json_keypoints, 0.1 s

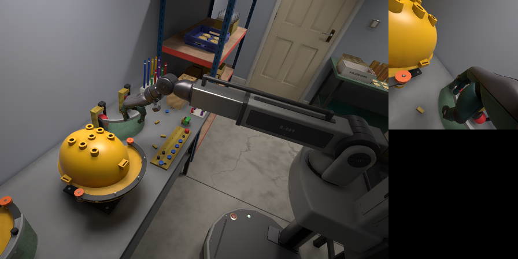R 803 83 193, 10 -2 -99, 95 31 9, 37, tips 15 18 122, 24 73 123, 6 68 123, -9 31 78, -18 32 71. Base. Camera 395 671 782, 18 -74 -65, -91 -38 18
{"arm": {"points": [790.6, 85.1, 312.6, 775.9, 73.7, 190.6, 830.3, 91.4, 196.0], "thumb": [15.2, 18.0, 122.4], "index": [23.6, 73.1, 123.2], "middle": [6.0, 67.8, 123.0], "ring": [-8.7, 31.3, 78.3], "little": [-18.3, 31.9, 70.6]}, "base": [0.0, 0.0, 0.000]}

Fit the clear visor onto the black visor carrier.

{"arm": {"points": [800.1, 75.3, 306.4, 791.8, 67.6, 184.7, 837.0, 75.2, 189.9], "thumb": [15.2, 26.0, 122.5], "index": [23.6, 66.1, 123.2], "middle": [6.0, 64.9, 123.0], "ring": [-8.6, 31.8, 77.8], "little": [-17.7, 32.1, 71.0]}, "base": [-0.1, -0.2, 0.000]}
